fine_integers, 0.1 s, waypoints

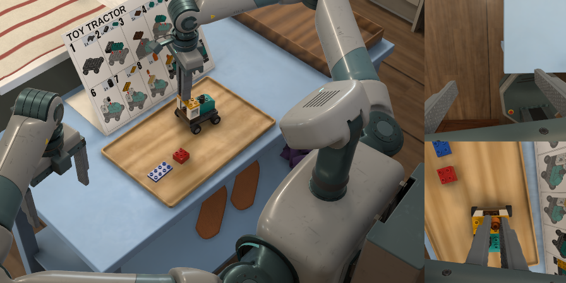R 600 -259 123, 1 0 -100, 89 -45 1, 14. L 517 252 248, 0 0 -100, 0 -100 0, 128. Camera -217 749 1358, 39 -55 -74, -79 -61 3
60049,-25874,12287,26765,16408,103,1443,51725,25182,24771,-31408,-14,33,12800

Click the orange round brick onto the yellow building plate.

60012,-25902,12124,26778,16415,60,0,51727,25175,24767,-31406,-15,23,12800
